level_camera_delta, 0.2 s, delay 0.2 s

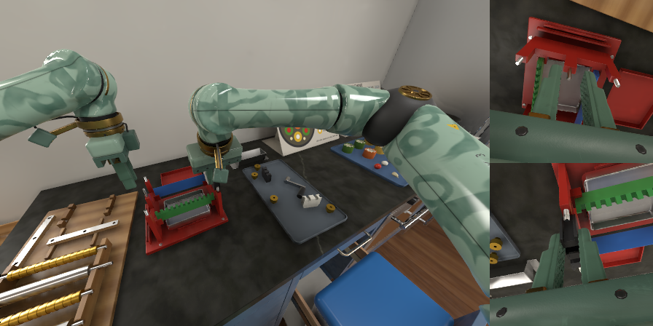R -79 278 336, -14 95 28, -89 0 -45, 16. L -272 252 296, 1 100 -4, -46 4 89, 22. Base. Head -12 34. Camera 1348, 0 57 82, 100 0 0

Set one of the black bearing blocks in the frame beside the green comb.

R499511500500500500484 B500500500
